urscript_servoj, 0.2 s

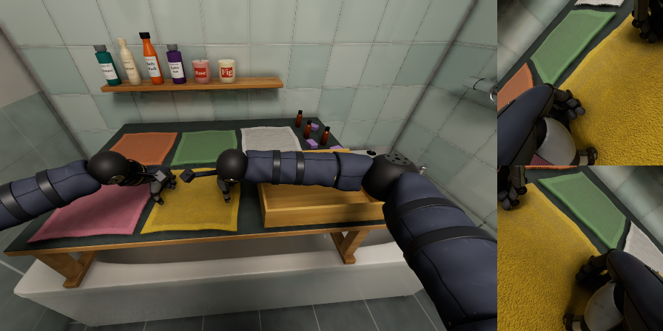R joints 85 15 -90 97 48 -77 76, 560 50 17, 3 1 -100, 98 19 3, 50, tips 15 14 124, 21 79 125, 4 80 125, -12 76 122, -27 78 109. L joints 79 61 -83 111 58 -60 44, 563 239 17, 3 0 -100, -97 23 -3, 50, tips 15 -14 124, 21 -78 125, 4 -80 125, -12 -76 122, -27 -78 109. Torso joints 542. Base. Head -3 39. Camera 134 -4 465, 78 -4 -63, -5 -100 0
servoj([1.4862, 0.2597, -1.5754, 1.6901, 0.8368, -1.3513, 1.3183]) # right
rq_move(122) # right
set_thumb([0.015, 0.014, 0.124]) # right
set_index([0.021, 0.079, 0.125]) # right
set_middle([0.004, 0.080, 0.125]) # right
set_ring([-0.012, 0.076, 0.122]) # right
set_little([-0.027, 0.078, 0.109]) # right
servoj([1.3842, 1.0575, -1.4460, 1.9408, 1.0203, -1.0537, 0.7655]) # left
rq_move(122) # left
set_thumb([0.015, -0.014, 0.124]) # left
set_index([0.021, -0.078, 0.125]) # left
set_middle([0.004, -0.080, 0.125]) # left
set_ring([-0.012, -0.076, 0.122]) # left
set_little([-0.027, -0.078, 0.109]) # left
set_torso([0.542])
set_base([0.000, 0.000, 0.0000])
set_head([-0.0508, 0.6790])

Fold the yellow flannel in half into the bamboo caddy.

servoj([1.4799, 0.2589, -1.5813, 1.6829, 0.8295, -1.3440, 1.3180]) # right
rq_move(165) # right
set_thumb([0.016, 0.026, 0.123]) # right
set_index([0.021, 0.074, 0.124]) # right
set_middle([0.004, 0.076, 0.124]) # right
set_ring([-0.012, 0.074, 0.122]) # right
set_little([-0.027, 0.077, 0.109]) # right
servoj([1.3768, 1.0544, -1.4499, 1.9319, 1.0161, -1.0440, 0.7631]) # left
rq_move(163) # left
set_thumb([0.016, -0.025, 0.123]) # left
set_index([0.020, -0.073, 0.125]) # left
set_middle([0.004, -0.077, 0.124]) # left
set_ring([-0.012, -0.074, 0.122]) # left
set_little([-0.027, -0.077, 0.109]) # left
set_base([0.000, 0.000, 0.0002])
set_head([-0.0493, 0.6790])
